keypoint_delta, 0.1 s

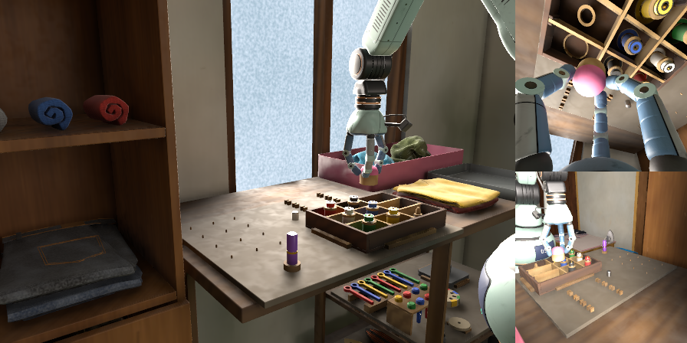R 256 229 988, -2 100 0, -86 -1 -51, 34, tips 0 -46 149, 13 7 147, -13 7 147. Base. Camera 366, 0 23 97, 100 2 0

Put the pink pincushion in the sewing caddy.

R531535519490499495517501508t500504500i499498499m500498499
